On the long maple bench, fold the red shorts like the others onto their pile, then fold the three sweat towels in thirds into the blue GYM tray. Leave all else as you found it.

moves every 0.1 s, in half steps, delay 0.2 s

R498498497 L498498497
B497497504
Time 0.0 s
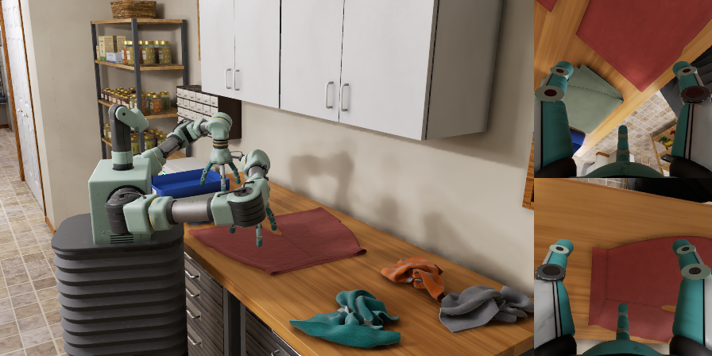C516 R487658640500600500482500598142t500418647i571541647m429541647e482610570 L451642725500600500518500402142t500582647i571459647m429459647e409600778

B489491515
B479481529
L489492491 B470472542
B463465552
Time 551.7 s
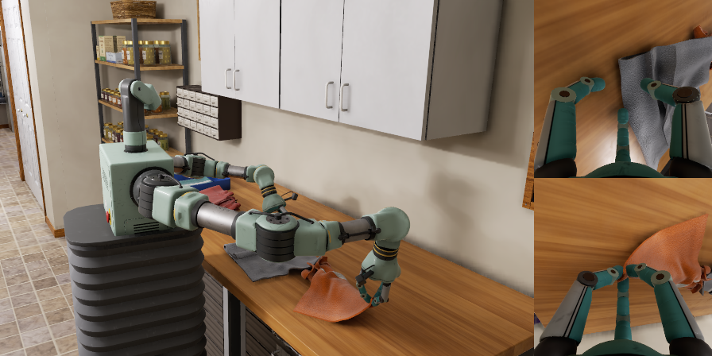C516 R566663541494597523475476594004t500494646i509507646m489507646e501606509 L512682702534583455550444434057t500536646i532481647m469482647e422627738

L484496519 B502490500
L487498516 B502491500
L489498512 B501493500
L491498511 B501495500
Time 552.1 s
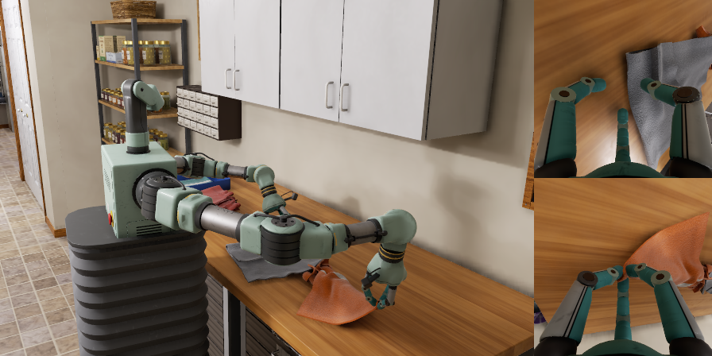C516 R569663537494597523474476594004t500494646i509507646m489507646e504606505 L512682702534583455550444434056t500536646i531482646m469481647e421627735

hold
B500499500
L495498503
hold
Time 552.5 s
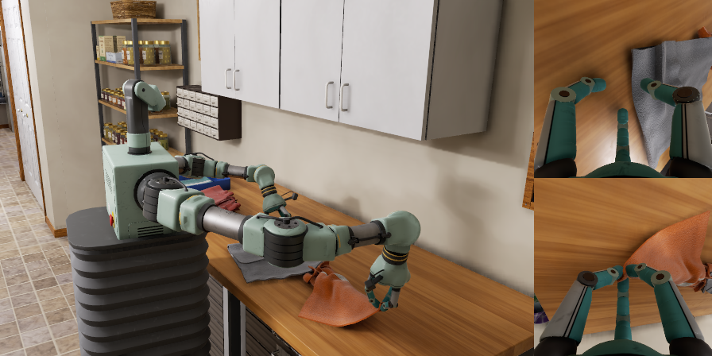C516 R570663536494597523474476594004t500494646i509507646m489507646e505606503 L512682702534583455550444434056t500536646i531482646m469481647e421626734

hold
hold
hold
hold
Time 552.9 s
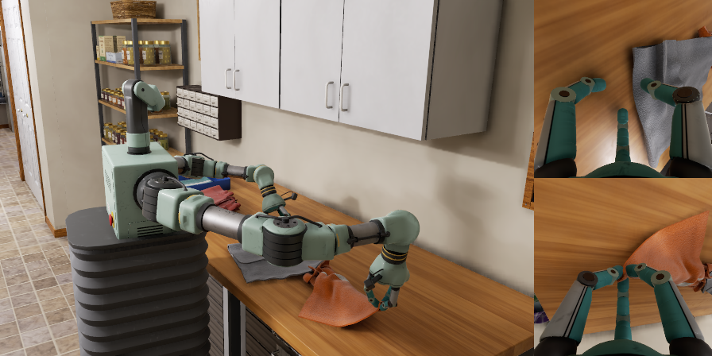C516 R570663536494597523474476594004t500494646i509507646m489507646e505606503 L512682703534583455550444434056t500536646i531482646m469481647e421626734

hold
L500496497503504500500m501501500
L504496495504510502500t500494499i493505498m508505498
L509496491507518503500t500497500i498502500m503502500
L512498489509524503500t500494499i492505498m508505498
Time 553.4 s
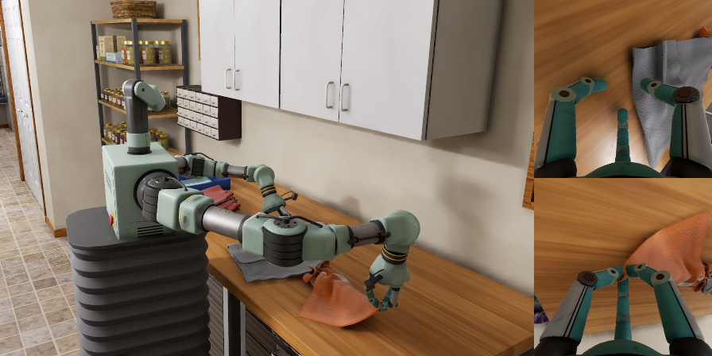C516 R570663536494597523474476594004t500494646i509507646m489507646e505606503 L512682703534583455550444434056t500536646i531482646m469481647e421626734

L512498486509526503500t500487496i484509494m516509494
L512496486511526505500t500501501i502499501m498499501
L511496488511526505500
L509496489512526504500i510494504
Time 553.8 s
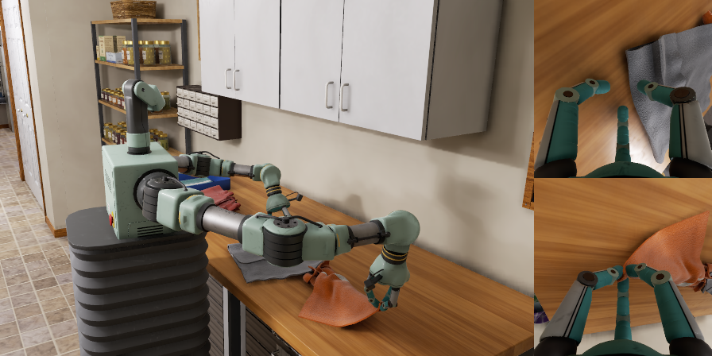C516 R570663536494597523474476594004t500494646i509507646m489507646e505606503 L514683701526586456541449425038t500529645i523487644m477487645e428624731

L508498490509526503500m495497501
L508496490509526503500
L505496489511526505500
L503496491512524504500
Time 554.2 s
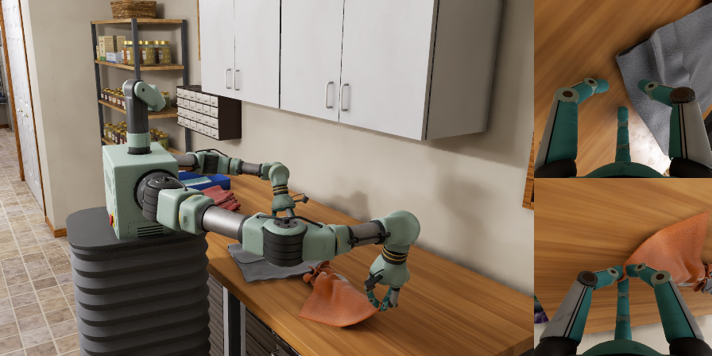C516 R570663536494597523474476594004t500494646i509507646m489507646e505606502 L516682699517589458530455416048t500533647i528484646m472484647e437621727

L500498490515520504500
L500500490519512503500
L498508490525506504500
L498510490527502503500
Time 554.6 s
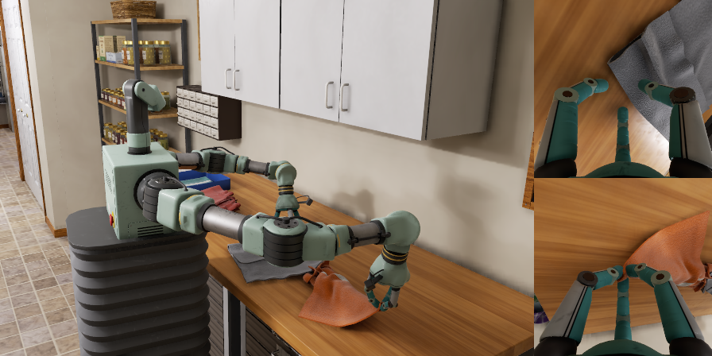C516 R570663536494597523474476594004t500494646i509507646m489507646e505606502 L518682697508592462517461409050t500533647i528484647m472483647e443617723

L497512492524500503500
L497508495518500502500
hold
L497500500
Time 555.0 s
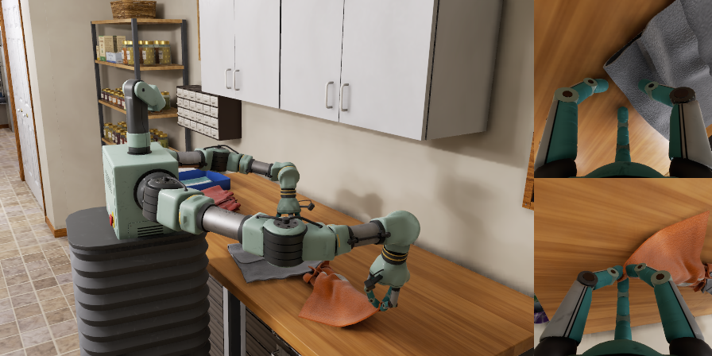C516 R570663536494597523474476594004t500494646i509507646m489507646e505606502 L518685695503598478514478403050t500533647i528484647m471483647e447615721

hold
hold
hold
hold
hold
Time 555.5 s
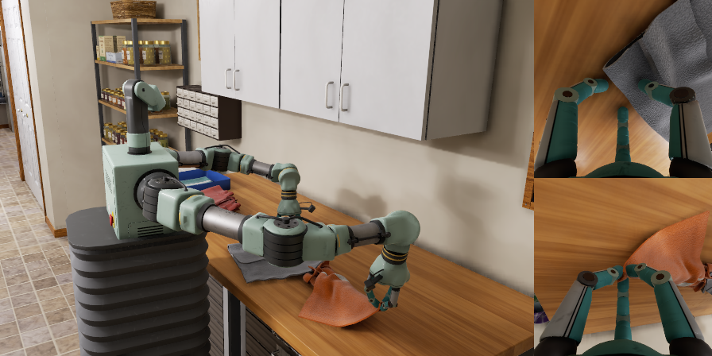C516 R570663536494597523474476594004t500494646i509507646m489507646e505606502 L518686695503598483514482403050t500533647i528484647m472483646e448614720

L496500501
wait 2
L496500498498500501500t500494500i496502500m504502500
L497500495496500501500
L497500492494500499500t500494500m504502500
L497500492494500499500t500494499i496502500m504503500
L497500492493500500500t500494499i496502500m504502500
L497500492493500500500i496502500m503502500
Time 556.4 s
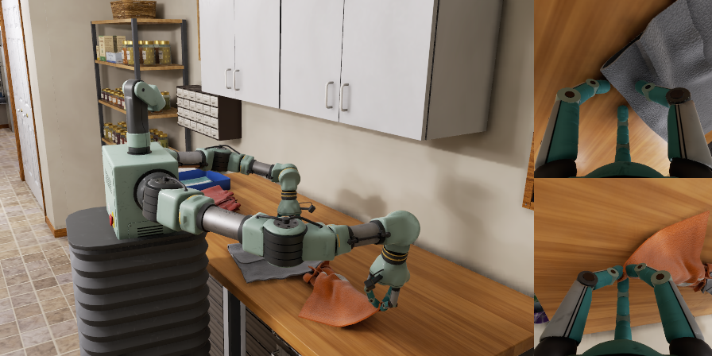C516 R570663536494597523474476594004t500494646i509507646m489507646e505606502 L518686694503598481514481403041t500528647i525485646m475485646e448615720

L497500492492500499500t500495500i496502500m504502500
L495500493i497502500m503502500
L495500493494500499500t500496500i497502500m503502500
L497500492494500499500t500496500i497502500m503502500
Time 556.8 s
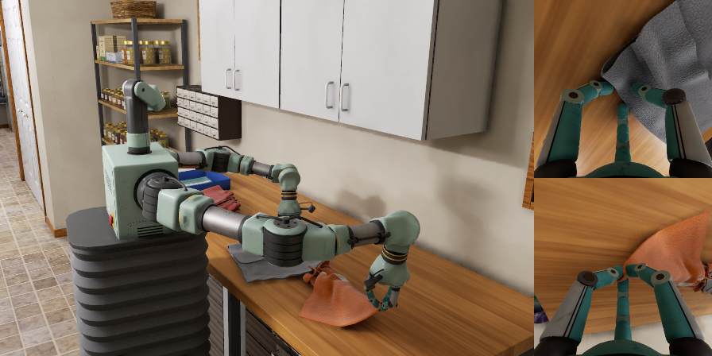C516 R570663536494597523474476594004t500494646i509507646m489507646e505606503 L518686693503597477514477404031t500522646i521487646m479487646e447616720

L497500492492500499500t500495500m503502500
L497500492492500499500i497502501m503502501
L498500494t500495500i497502501m503502501
L498500494494500499500t500495500m503502501
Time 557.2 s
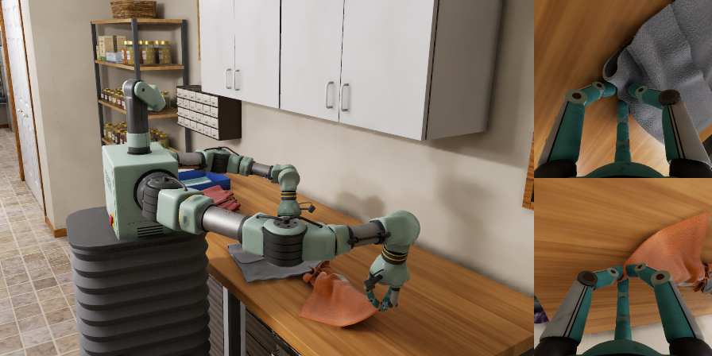C516 R570663536494597523474476594004t500494646i509507646m489507646e505606502 L518686692504597474514474405023t500518646i518489646m482489646e447617720

L497502492494500499500t500495500i496503500m504503500
L497502492493500500500t500495500i496503500m504503500
L498502494494500499500t500494500i496503500m504503500
Lt500494499i496503500m504503500
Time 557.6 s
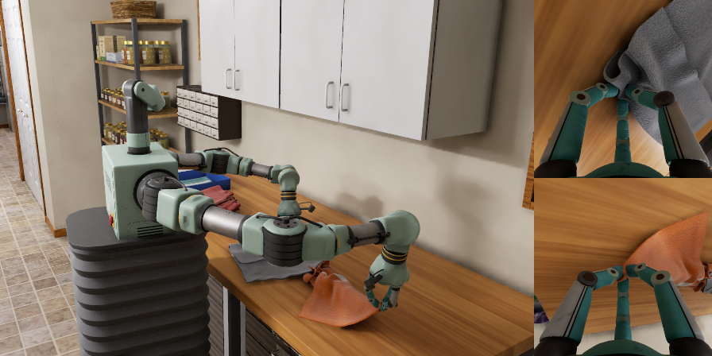C516 R570663536494597523474476594004t500494646i509507646m489507646e505606503 L518686691504595470514470406014t500513647i514492647m486491647e446618720

Lt500493499i496503500m504503500
Lt500497499i495503500m505504500
Li494504499m505504499
Li495503499m502502499
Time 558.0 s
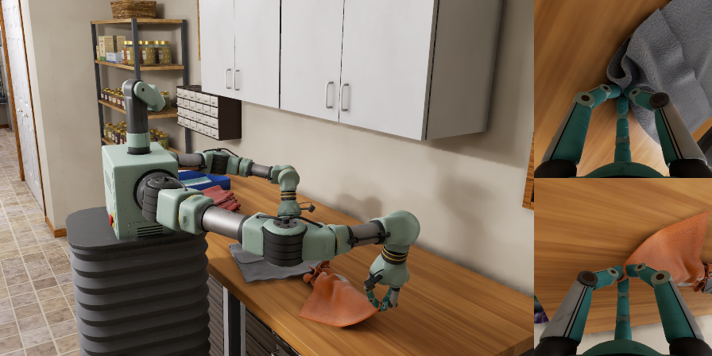C516 R570663536494597523474476594004t500494646i509507646m489507646e505606503 L518686690505595468514467407008t500510648i511493647m489493647e446618720

Lt500487494i487507493m512508493
Lt500479489i478512485m521513485
Lt500473484i471516477m528517478
Lt500474484
hold
Lm524515480
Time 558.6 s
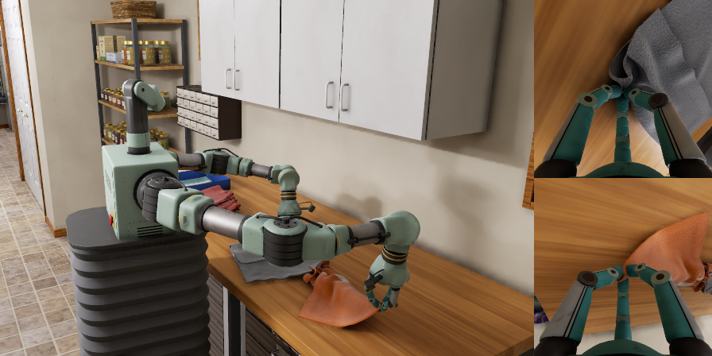C516 R570663536494597523474476594004t500494646i509507646m489507646e505606503 L519685690505595468514467407003t500509648i510494648m493495647e446618720

hold
L496502501
L493500505500498500500
L492496510498496501500
L491492518497494500500
L489486527494492499500
L489482530494492499500
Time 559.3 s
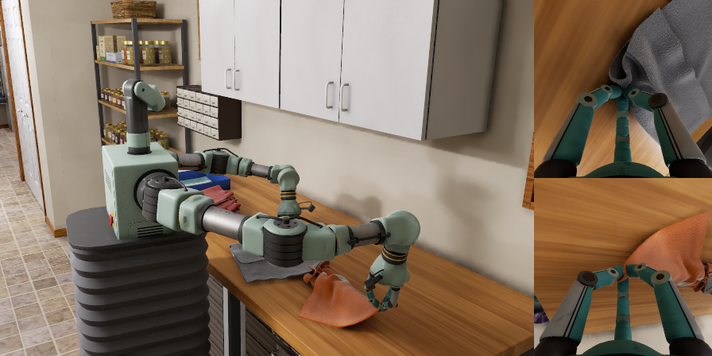C516 R570663535494597523474476594004t500494646i509507646m489507646e505606503 L518685690505594468515467407002t500509648i509494648m494495646e446618721

L488482528494492499500
L490484521496494498500
L493488517497494500500
hold
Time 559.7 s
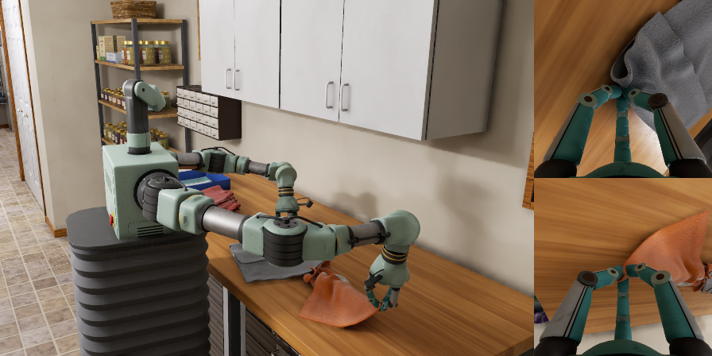C516 R570663536494597523474476594004t500494646i509507646m489507646e505606502 L517683695507593465519464409002t500509648i509494648m494495646e443617724

L496494505
hold
hold
hold
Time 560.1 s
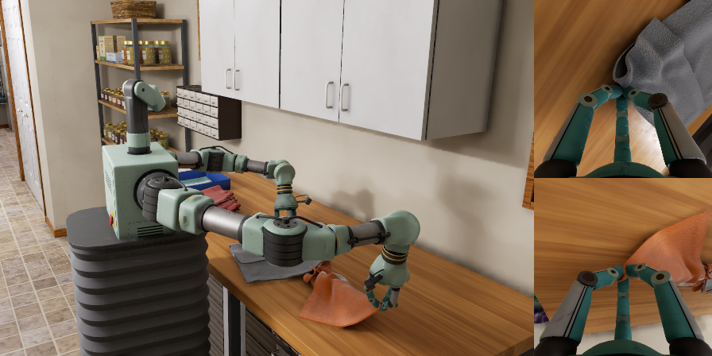C516 R570663536494597523474476594004t500494646i509507646m489507646e505606502 L516682697508593464522463410002t500509648i509494648m494495646e441617725

hold
R500498503 L496496508499498498500
R503500505497500500500 L495496513499496498500
R510502510496500498500 L494496523499492498500
R514502512493500497500 L493496529499490498500
R515502514 L494494533499490498500
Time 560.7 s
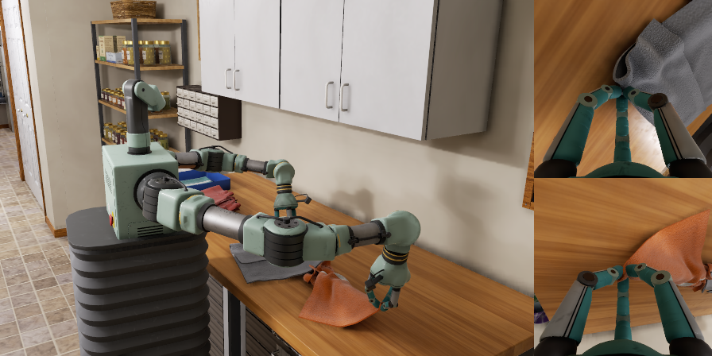C516 R570664536494597522474477594004t500494646i509507646m489507646e506606503 L516681698509593463522462410002t500509648i509494648m494495646e440617725

R515504514493500497500 L491494533499490498500
R516504513493500497500 L492494535498490501500
R515504511493500497500 L491494533498490501500
R515504511494500499500 L494494533499490498500
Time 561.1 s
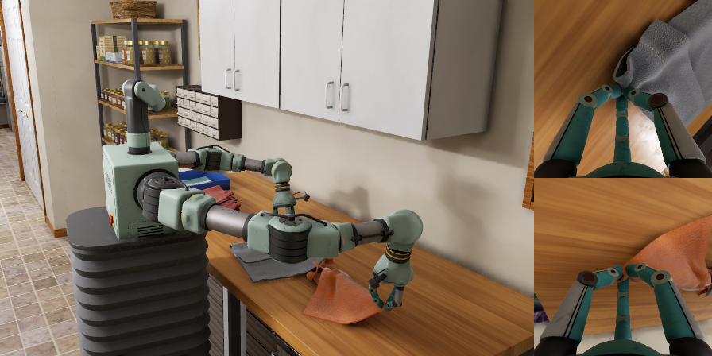C516 R574665538495598519474480595004t500494646i509507646m489507646e508606507 L516681704512592463528461412002t500509648i509494648m494495646e438617727

R515504511493500497500 L494494533499488498500
R515504511493500497500 L492494535499488498500
R516504509493500497500 L491494536500488500500
R516504509493500497500 L491494536500488500500
